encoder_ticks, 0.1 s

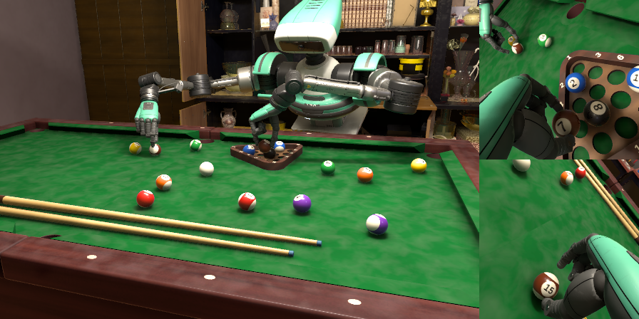R joints 97 65 -57 80 94 -67 -27, 684 -369 53, 0 0 -100, 81 59 0, 31, tips 15 15 125, 15 78 125, 6 43 74, -10 40 66, -22 39 59. L joints 114 36 -79 96 105 -67 -32, 575 2 69, 1 1 -100, -2 100 0, 23, tips 15 -20 124, 15 -71 126, 6 -45 63, -10 -43 56, -22 -42 51. Torso joints 20. Base. Camera 1673 615 396, -80 -52 -29, -54 84 -2
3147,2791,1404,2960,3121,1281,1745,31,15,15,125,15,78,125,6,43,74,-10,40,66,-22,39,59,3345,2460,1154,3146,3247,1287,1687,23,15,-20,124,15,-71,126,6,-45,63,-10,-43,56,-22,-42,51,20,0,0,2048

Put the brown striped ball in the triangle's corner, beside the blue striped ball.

3128,2794,1404,2961,3127,1300,1739,26,15,19,125,15,73,125,6,44,74,-10,40,65,-21,39,59,3327,2465,1152,3149,3238,1302,1678,7,17,-36,121,17,-56,122,7,-45,63,-10,-43,56,-21,-41,52,20,0,0,2048
